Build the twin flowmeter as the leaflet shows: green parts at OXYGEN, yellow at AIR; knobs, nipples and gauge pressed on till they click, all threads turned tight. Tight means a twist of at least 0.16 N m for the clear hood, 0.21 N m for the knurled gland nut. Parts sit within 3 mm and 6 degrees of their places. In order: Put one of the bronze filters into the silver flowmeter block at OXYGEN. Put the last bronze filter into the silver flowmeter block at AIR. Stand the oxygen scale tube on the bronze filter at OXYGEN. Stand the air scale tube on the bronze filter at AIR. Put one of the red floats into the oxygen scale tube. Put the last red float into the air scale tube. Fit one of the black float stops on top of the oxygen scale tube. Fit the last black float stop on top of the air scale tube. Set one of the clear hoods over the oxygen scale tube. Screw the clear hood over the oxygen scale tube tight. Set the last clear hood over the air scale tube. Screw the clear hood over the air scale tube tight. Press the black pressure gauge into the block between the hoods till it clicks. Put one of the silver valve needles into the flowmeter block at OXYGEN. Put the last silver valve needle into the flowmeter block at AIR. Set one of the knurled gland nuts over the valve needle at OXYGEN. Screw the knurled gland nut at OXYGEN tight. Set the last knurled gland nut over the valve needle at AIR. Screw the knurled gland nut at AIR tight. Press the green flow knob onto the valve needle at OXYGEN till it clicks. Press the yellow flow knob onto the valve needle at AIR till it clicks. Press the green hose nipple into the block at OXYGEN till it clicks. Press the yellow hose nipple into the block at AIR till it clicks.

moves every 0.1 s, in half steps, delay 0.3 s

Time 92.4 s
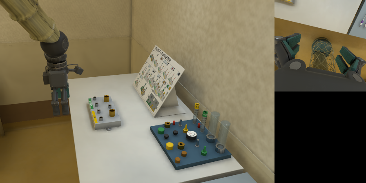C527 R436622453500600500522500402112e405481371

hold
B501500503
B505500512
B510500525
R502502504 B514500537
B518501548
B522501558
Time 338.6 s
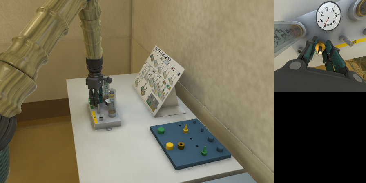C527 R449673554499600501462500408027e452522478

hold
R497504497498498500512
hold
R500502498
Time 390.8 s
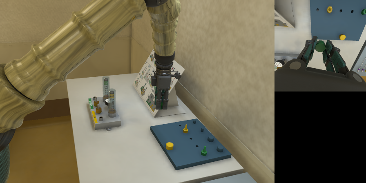C527 R529644505500600500507500400028e507513412

R410494553500496502500
R410496553e462492553
R408498554500498502500e462494553
R408498554e460494553
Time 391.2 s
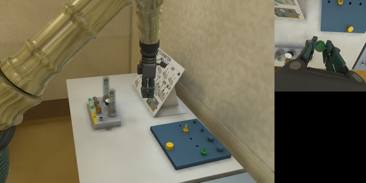C527 R513636515501600500508500400028e499507420

R410496553500496500500e457496552
R408496554e455498552
R408498554e455500552
R410498553502498501500e455500550
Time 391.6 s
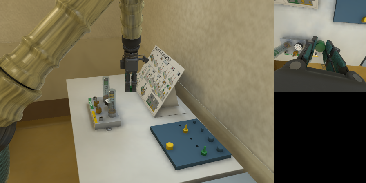C527 R493636527500600500510500400028e490505432

R412500553502496501500e453504551
R416504550e455508550
R424516544500498500500e461514549
R437528536500496500500
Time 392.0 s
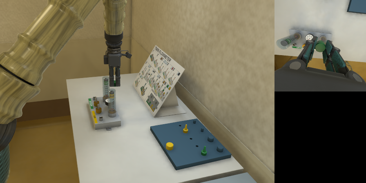C527 R473635540500600500512500401028e479505444

R450540531
R461550524
R471560516
R480564511e495534536
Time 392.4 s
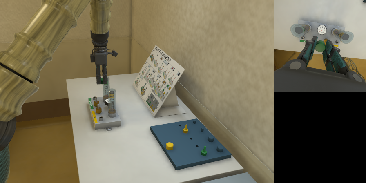C527 R457639550501600499514499401028e470508456

R491558504
R498546500
R500530498
R498518500
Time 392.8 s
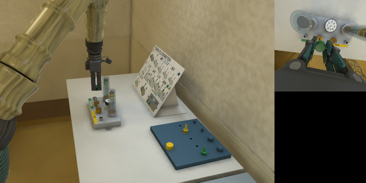C527 R450651554500600499515499401028e466515465

hold
hold
R500500498
R500500498
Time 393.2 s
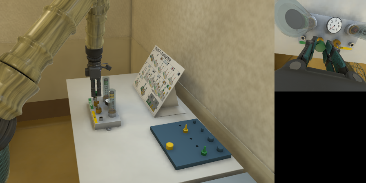C527 R450659554500600500515500401028e466518469

hold
hold
hold
R498508500
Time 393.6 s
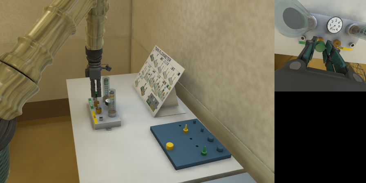C527 R450659554500600500515500401028e466518469

R498516499
R498520499
R500518500
R500516500
R502520500
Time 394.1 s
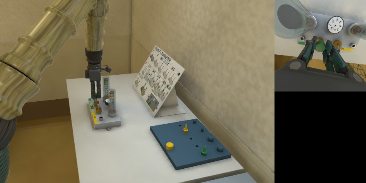C527 R449662554500600500515500401028e465519470

R502518501500500500500
hold
hold
R502514500
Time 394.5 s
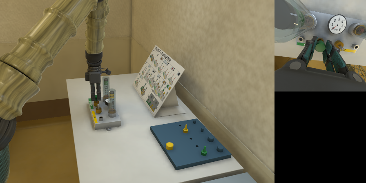C527 R449665554500600500515500401028e465521471

R502524500e508516506
R502532500
R502536500
R502538500
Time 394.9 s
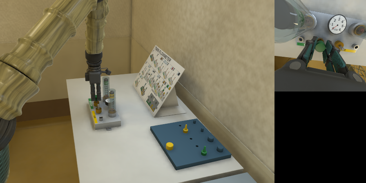C527 R449665554500600500515500401028e465521472

hold
hold
R502524500
R502512500
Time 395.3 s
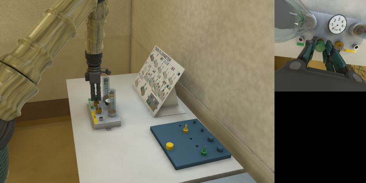C527 R449665554501600500515500401028e466522472

R502504500
R502498500
R502496500
hold
hold
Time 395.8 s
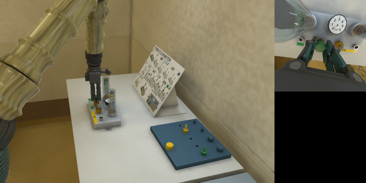C527 R449665554500600500515500401028e465521471

R502496500500500500514
hold
hold
hold
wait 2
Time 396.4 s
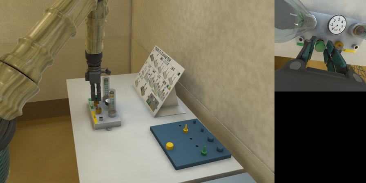C527 R449664554501600500515500401043e465521471

R498482500
R500460500
R500434500e509468471
R500416500e509462463
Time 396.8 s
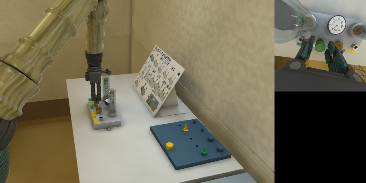C527 R449664554500600500515500401043e465521471

R502406500e504456458
R503406495498500500507e503456456
R514418488e510462456
R526436479e515468455
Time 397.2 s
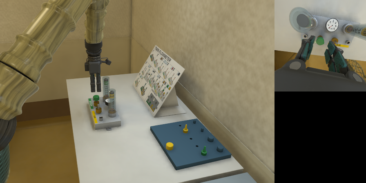C527 R450648554500600500515500401043e466514465

R541460467e525474452
R555478455500502500500e533480450
R566498442e541486449
R575510436500502500500e547492447
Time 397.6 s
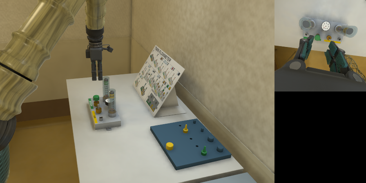C527 R454632551500600500515500401050e468505455

R578518433500504500500e547496447
R580520433e545498448
R578518433498502500500e545498448
R578516433498502500500e543500448
